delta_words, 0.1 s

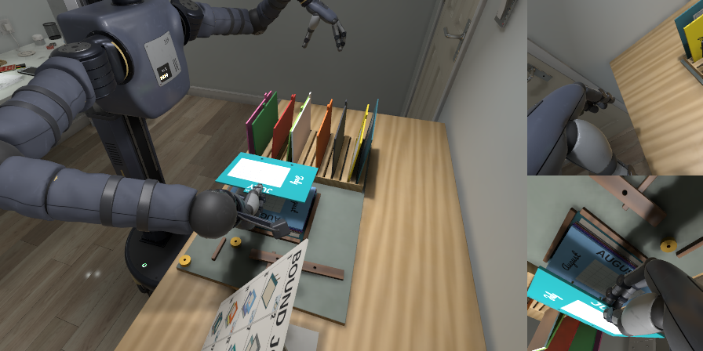R -20 457 475, 30 9 95, -10 99 -6, 0, tips 15 41 124, 25 53 125, 8 54 125, -9 40 59, -19 35 59. L 190 329 1038, 0 100 0, -96 0 29, 96, tips 15 12 123, 21 -106 124, 4 -106 125, -12 -107 122, -28 -104 102. Base. Camera 578, -1 65 76, 100 2 0

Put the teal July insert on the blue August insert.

R down 9 tipaway 0t505534480i495484492m497483491r500500499l501500500 L right 0
